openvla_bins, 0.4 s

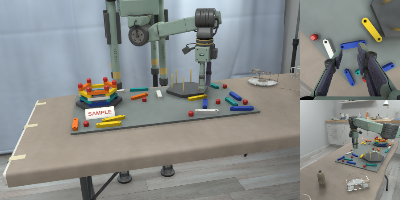R 208 -66 1177, 4 93 36, 39 -34 86, 34. Base. Camera 470, -4 -93 -36

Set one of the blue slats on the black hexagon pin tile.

199 151 109 127 92 115 71 128 128 128
